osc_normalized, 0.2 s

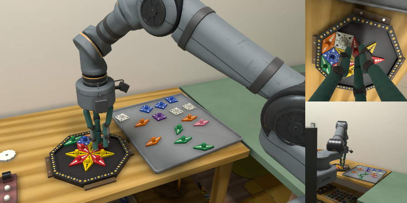R 623 239 35, 1 1 -100, -54 -84 -1, 20. Base. Camera -10 365 535, 79 -37 -49, -41 -91 3

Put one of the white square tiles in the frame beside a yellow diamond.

[0.009, -0.029, 0.070, 0.000, 0.000, -0.014, 0.66, 0.000, 0.000, 0.000]
